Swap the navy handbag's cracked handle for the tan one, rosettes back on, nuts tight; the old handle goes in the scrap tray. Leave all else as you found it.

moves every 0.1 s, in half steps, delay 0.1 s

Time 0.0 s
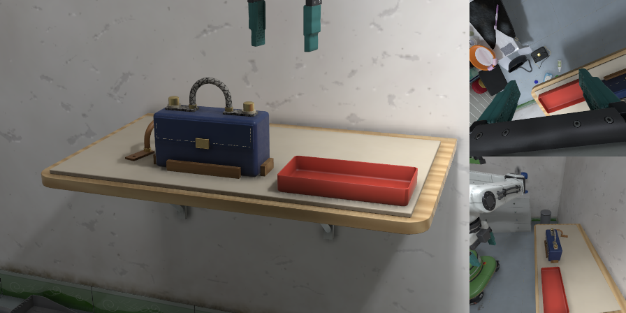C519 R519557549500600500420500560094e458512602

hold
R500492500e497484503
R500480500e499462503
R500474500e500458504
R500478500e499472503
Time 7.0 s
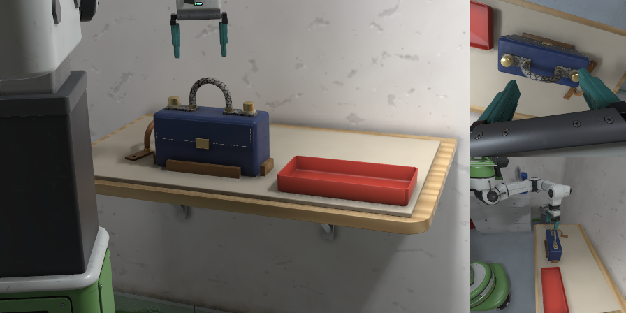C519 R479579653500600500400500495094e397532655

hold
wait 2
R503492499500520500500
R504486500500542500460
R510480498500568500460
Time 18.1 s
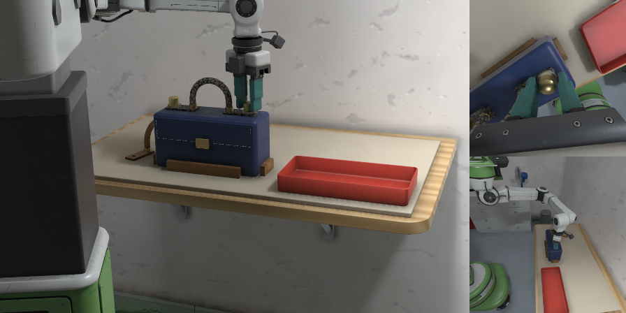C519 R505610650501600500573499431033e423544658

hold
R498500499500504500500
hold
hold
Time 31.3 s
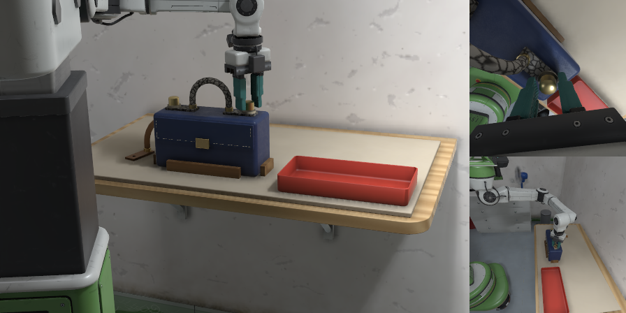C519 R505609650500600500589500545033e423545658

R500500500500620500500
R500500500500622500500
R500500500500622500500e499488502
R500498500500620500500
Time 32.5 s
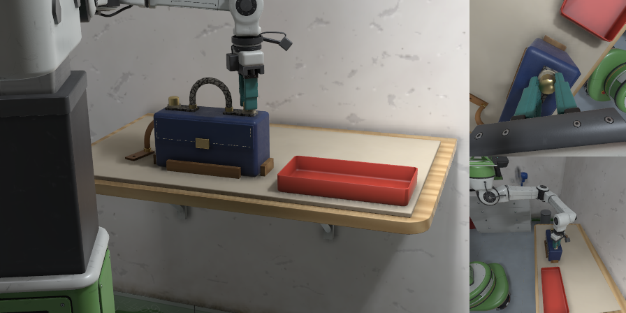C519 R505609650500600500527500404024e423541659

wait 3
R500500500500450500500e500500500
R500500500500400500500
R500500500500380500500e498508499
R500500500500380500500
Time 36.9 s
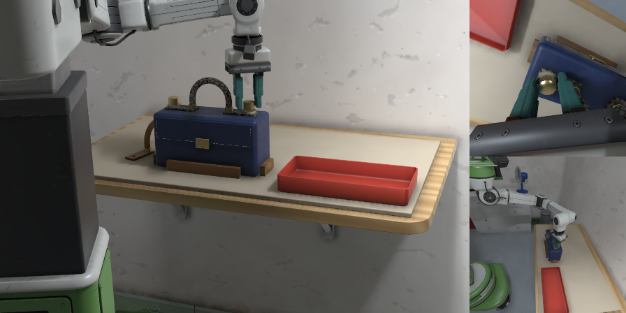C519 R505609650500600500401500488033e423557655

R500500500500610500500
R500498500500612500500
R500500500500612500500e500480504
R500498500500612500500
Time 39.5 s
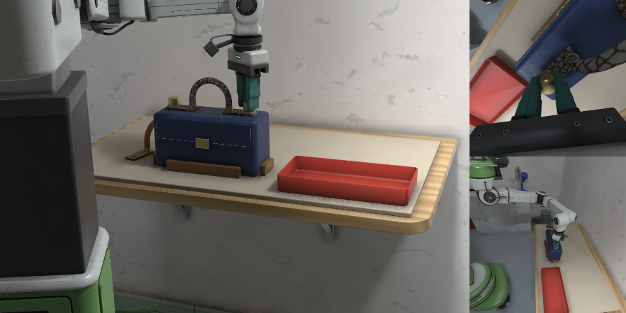C519 R505609650500600500437500577024e423551657

R500498500500388500500e500518496
R498498499500388500500
R498498499500388500500e500518496
R498498499500390500500
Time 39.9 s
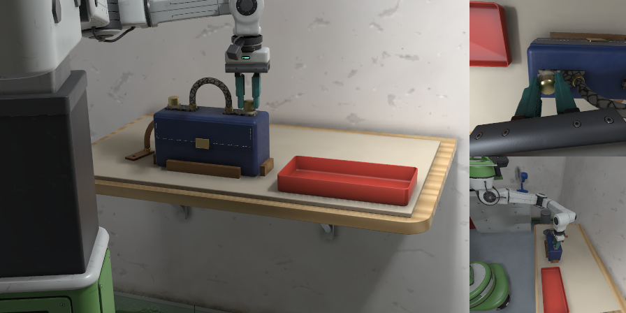C519 R505609650500600500400500506024e423555656

R500498500500390500500e502520494
R501500498500388500500
R500500500500388500500e503522493
R500500500498390499500
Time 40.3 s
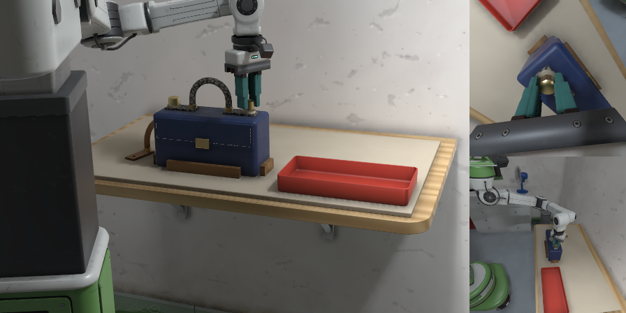C519 R505609650500600500428500431024e423560655

R500496500498396499500
R501490498500434500500e503510497
R501482498502476501500e505490504
R500486500
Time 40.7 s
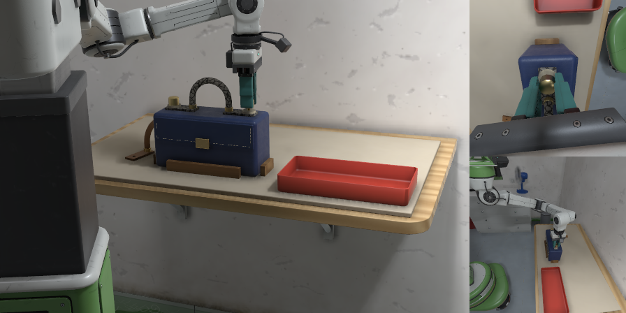C519 R505607650500600500479500402024e424565653

R500494500
hold
R500498500
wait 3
R499498502
hold
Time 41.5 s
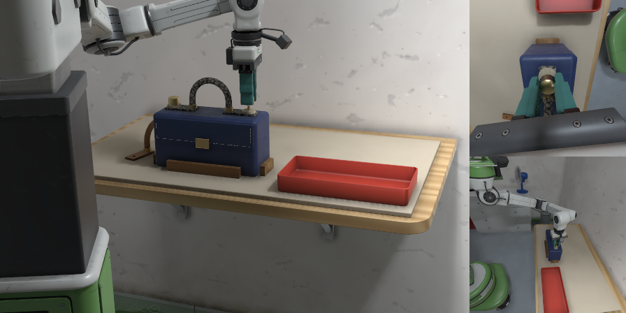C519 R505606650500600500479500402024e424563654

hold
hold
R499478502500502500500
R495460511500506500500
R485458539500512500500
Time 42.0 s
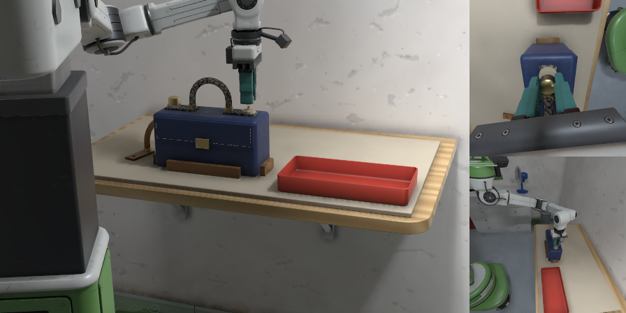C519 R505604651500600500479500402024e424562654

R476474572500518500500e473454512
R471500594500518500500e467450512
R468524600500516500500e472474505
R468540600500514500500e478498500
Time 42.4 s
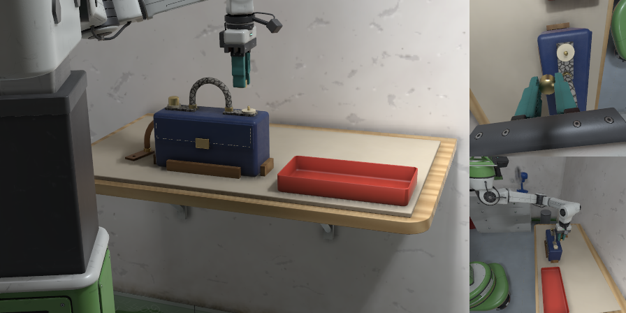C519 R501599664500600500468500405024e419554656

R467548597500514500500e488508497
R471560588500516500500e495514496
R477574575503516499500
R483590556503516499500
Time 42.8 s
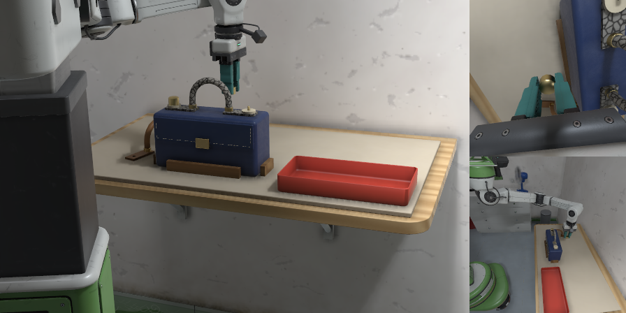C519 R494609685500600499458499409024e417555656

R490600535502516501500
R497604516502516501500
R501600503500514500500
R501584498500510500500
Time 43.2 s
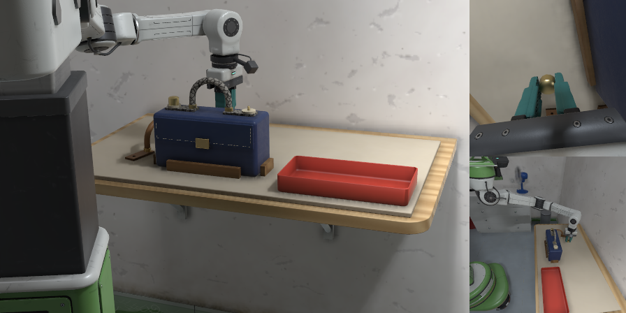C519 R491630694500600500447500415024e419564653

R501562498500508500500
R501540498
R501526498501502498514
R501512498
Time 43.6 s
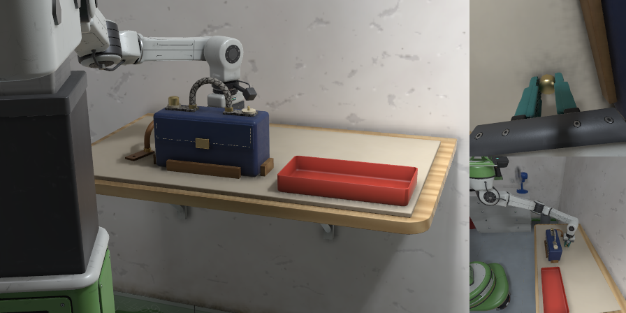C519 R491644693500600499442499418024e422571651

hold
hold
hold
hold
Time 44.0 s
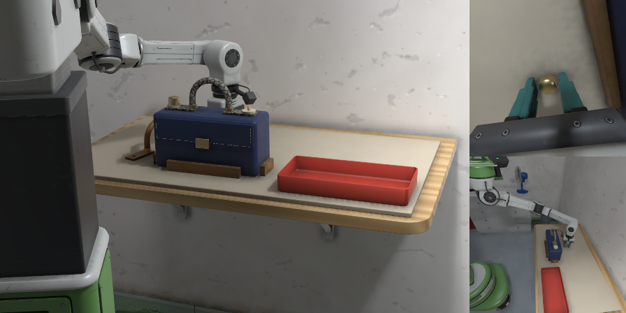C519 R491646693501600500442500418038e422572650

R500500500
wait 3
R500480500
R500458500502504501507
R500442500502524501500e489464515
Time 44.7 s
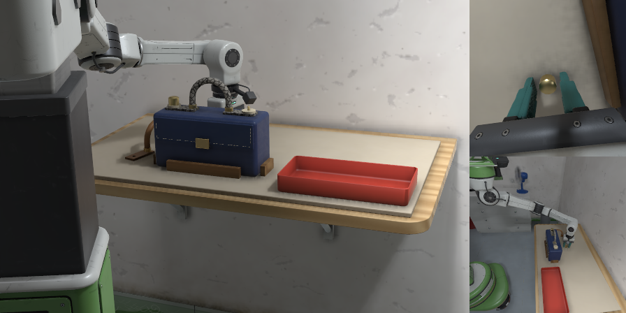C519 R491645693501600500442500418038e422571650

R501434498500548500500
R501418498499572502500
R501408492499588502500
R506408481500598500500
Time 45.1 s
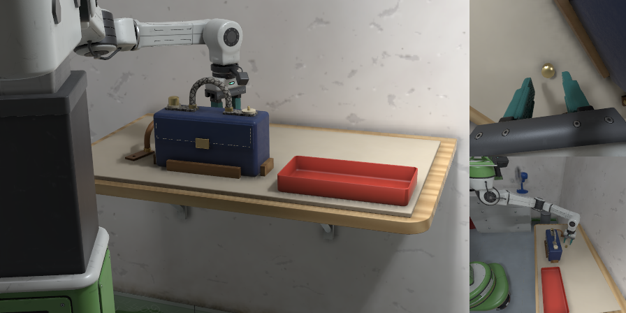C519 R492631693500600500419500441045e419563653

R510416467500600500500e486450513
R516428452500602500500e491454511
R520440437499602502500e497464507
R525456421499600502500e502474505
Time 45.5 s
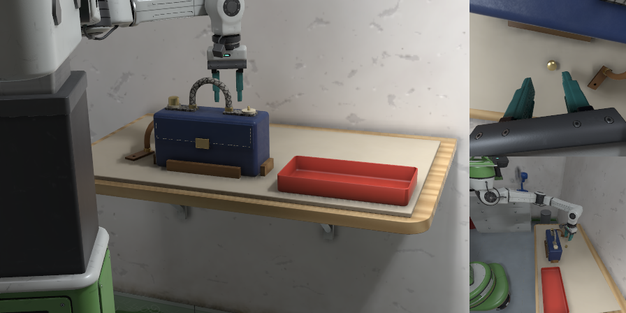C519 R494612687501600501401501511045e416553656

R528466410499600502500e505480504
R529472406500598500500e511482505
R529474406498594499500e520486504
R528480414497586501500e524486504
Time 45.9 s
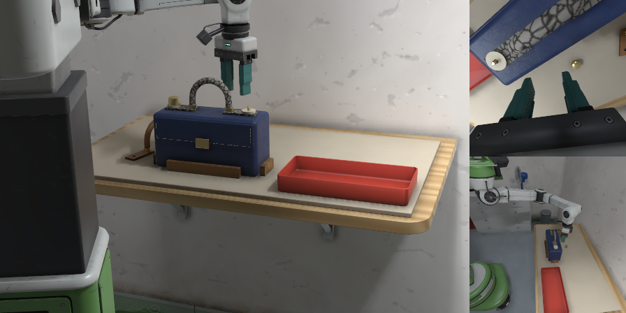C519 R498605671500600501428499569045e417548657

R524484428500576500500
R517496444500564500500
R511508463500550500500
R506516481498530499500
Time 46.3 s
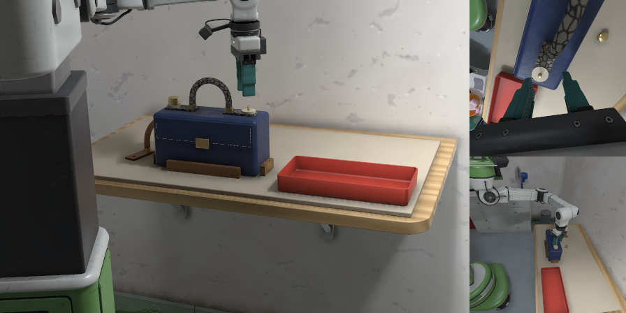C519 R504601654500600501480499598045e422546658

R503518493498512499500
R500512500
R500504500500500500500
hold
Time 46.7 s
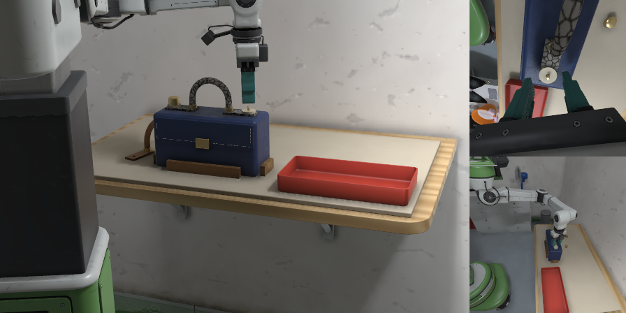C519 R505605650500600500499500600045e422548658

R500500500
R500502500
R500516500
R500530500
R500532500
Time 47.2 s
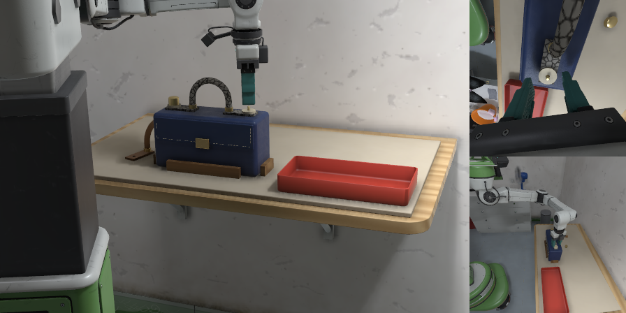C519 R505606650500600500499500600045e422549657

R500524500500500500460e503506499
R500512500500500500460
R500502500500500500460
hold
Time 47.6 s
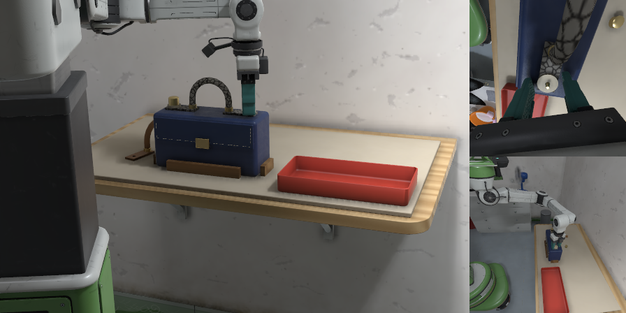C519 R505612650500600500500500600045e422551657

hold
R500500500502500501462
hold
R501500498500500500500
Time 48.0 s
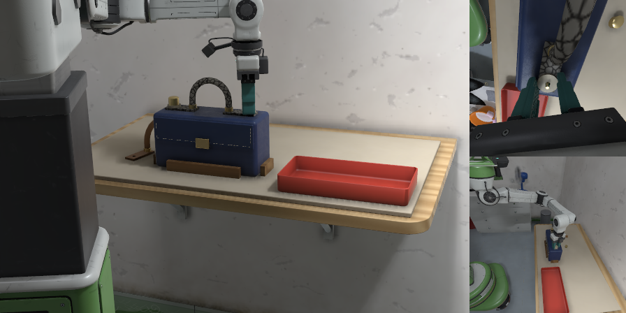C519 R505611650500600500499500600030e423551657

hold
hold
R500500500
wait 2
R500480500
R504462500500504500500
R529462504500522500500
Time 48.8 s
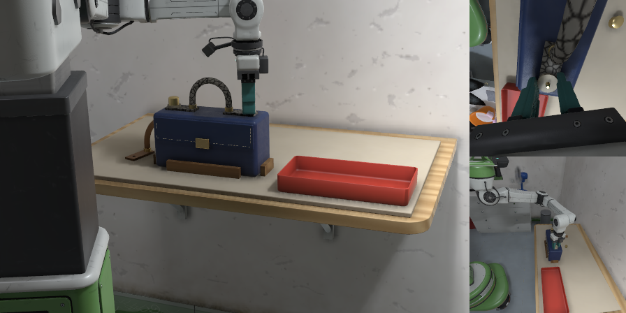C519 R505610650500600500499500600030e423550657

R556478506500538500500
R577510509500540500500
R587540509500538500500e587508489
R589558510502536501500e588516483
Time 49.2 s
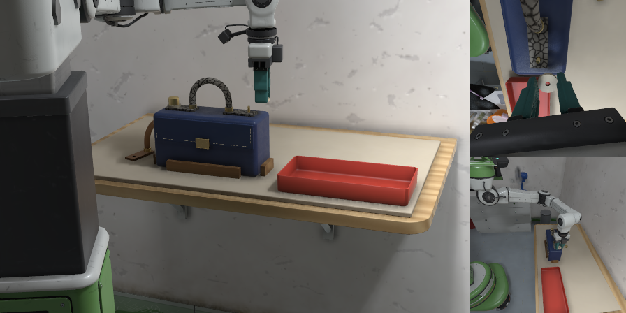C519 R515606652500600499521500598030e433547657

R589560510503534499500e588522477
R589564510501534498500e584526471
R587566509501534498500e589526464
R585568510501532498500e590524458
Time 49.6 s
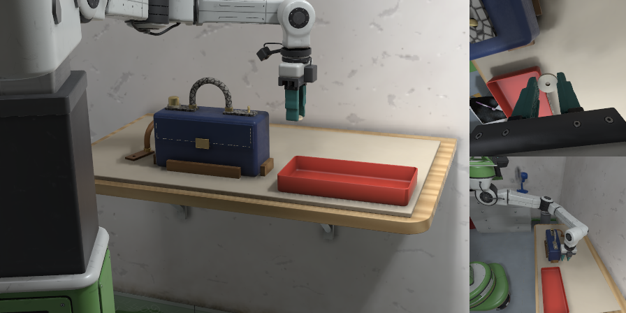C519 R535619654499600499546501589030e453552652

R580570510501532498500
R564572508503532499500
R546574504503530499500
R524566504503524499500
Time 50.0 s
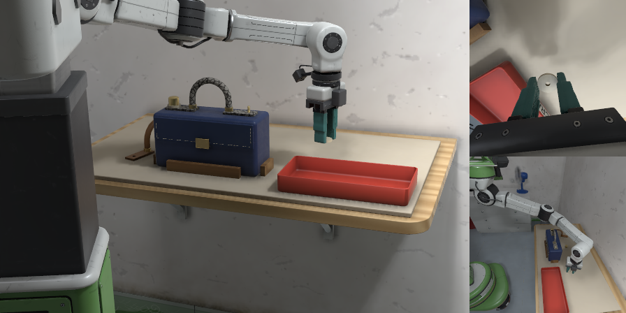C519 R551633655499600499566501575030e472557642

R507554503501516498500
R499538502501510498500
R500526500501504498515
R501512498
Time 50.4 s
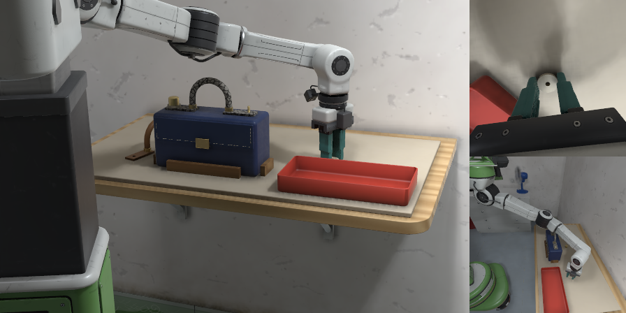C519 R554645656500600500575500566030e477563636

hold
hold
hold
hold
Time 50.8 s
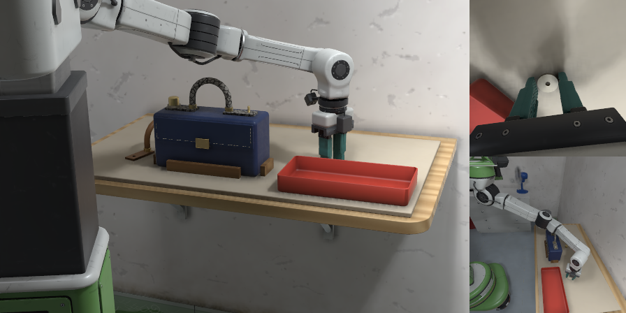C519 R554647656500600500576500565039e477564636

hold
hold
R500478500
R500454500500502500493
R499428502500512500500
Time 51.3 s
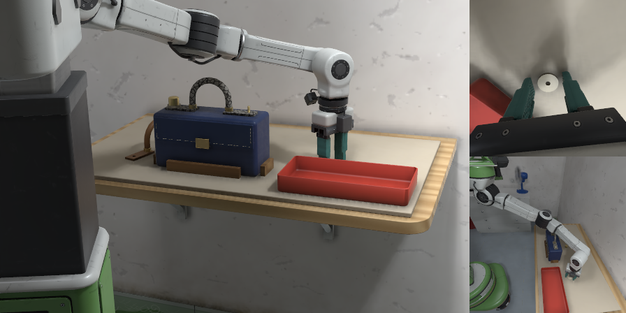C519 R554645656500600500576500566045e477563636

R497410501499524502500e486450527
R498396499499532502500e486440527
R493392501500534500500e481442529
R478394501500538500500e466446533
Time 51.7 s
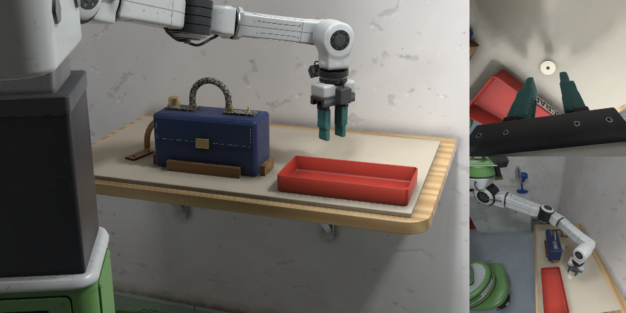C519 R554627656500600500585500553038e474553642

R456398505499540502500
R433414509499540502500
R415434511500540500500
R399454511498538499500e400478540
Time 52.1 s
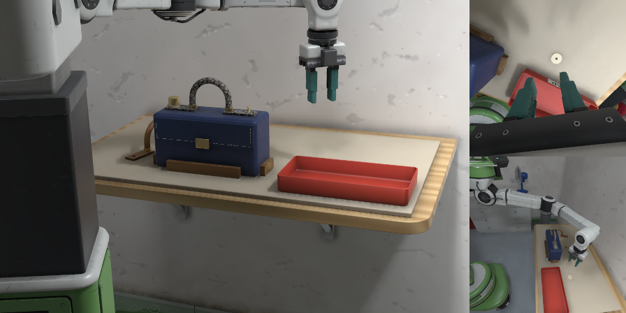C519 R545606657500600501596500527038e463543650

R395464512497536501500e394478533
R391472512499536502500
R390474514499534502500
R390472514500534500500
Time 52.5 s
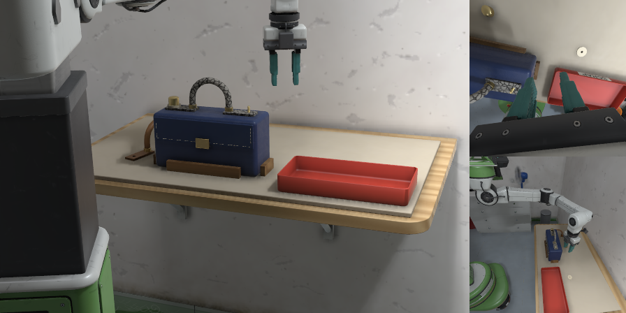C519 R523597660500600500600500499038e441539657

R390474514500534500500e394488505
R392474515499534502500e394482498
R392474513497534501500e399482492
R392472513497534501500e393486485
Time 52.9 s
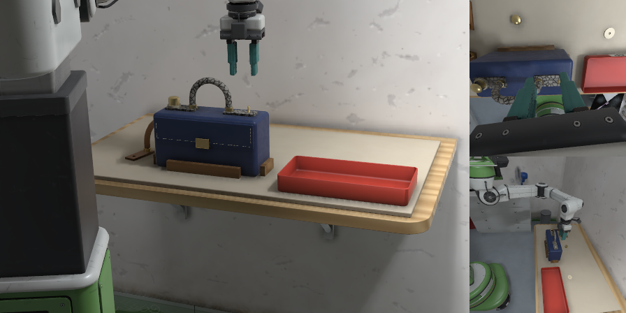C519 R500591663500600501597500474038e417536659

R390472514500534500500e396490478
R390478514499536502500e399492472
R394486514500538500500e403490467
R407516510500540500500
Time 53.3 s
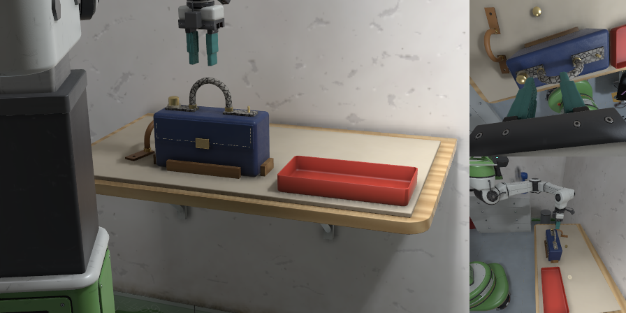C519 R479586665501600500588500453038e395533654

R424540509500542500500
R458562506499536502500
R487566501499526502500
R500552500500514500500
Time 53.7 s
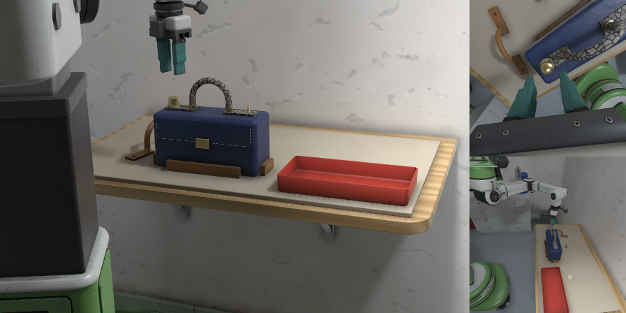C519 R461593668501600500569500428038e380538648

R500534500500506500500
R500516500
hold
hold
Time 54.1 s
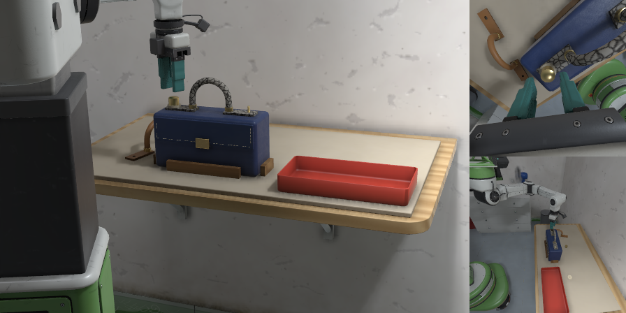C519 R461602668500600500564500423038e380543647

R503510499500512500500
R503520499500522500500
R502528501500520500500
R500530500500512500500
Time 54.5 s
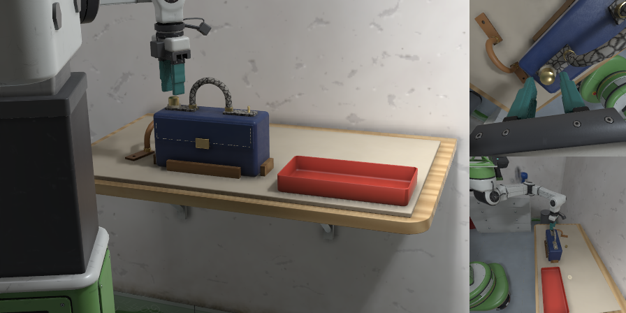C519 R461604667500600500557500418038e381544647

R500528500
R500520500500502500462
hold
R500502500
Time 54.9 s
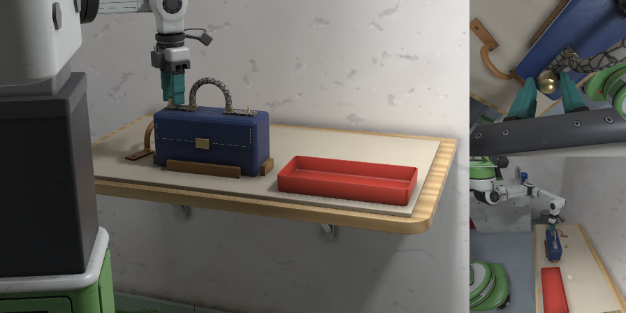C519 R461609668500600499553500415038e381548647

hold
hold
hold
hold
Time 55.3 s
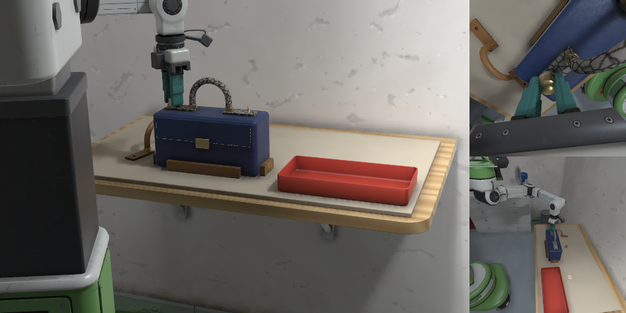C519 R461610668500600500552500415024e381548647

hold
R500500500500450500500
R500500500500400500500e501512498
R500498500500380500500
R500498500500378500500
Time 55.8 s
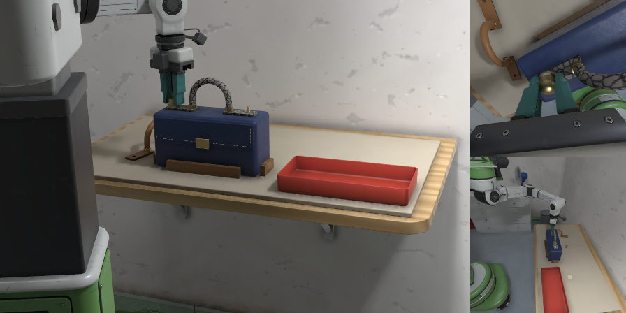C519 R461610668500600500585500447024e381549647

R500498500500378500500e500518496
R500498500500378500500
R501498498500378500500
R501498498500378500500
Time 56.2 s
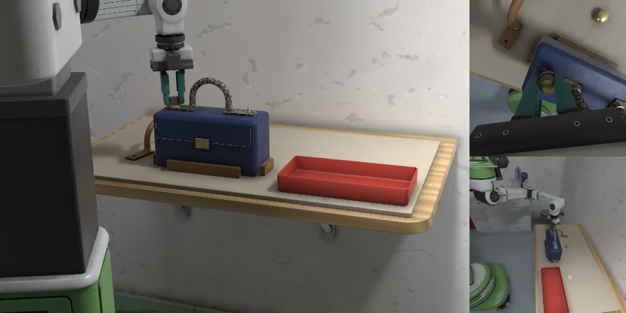C519 R461610668500600500594500534024e381553646

R501498498500378500500e506522496
R500498500500378500500
R500498500498378499500
R500498500498378499500e507526494
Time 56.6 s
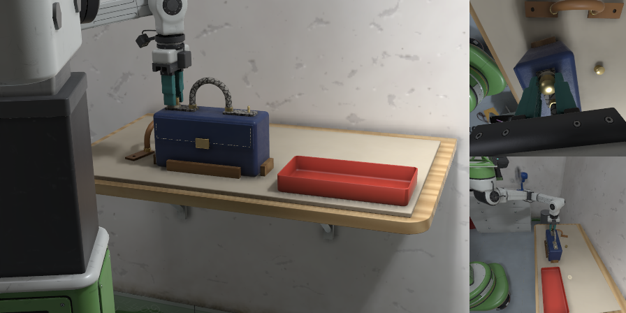C519 R461610668500600500532499595024e382559644

R501498498498378499500
R501498498500378500500
R503498499498378499500
R502498501498378499500e512530492
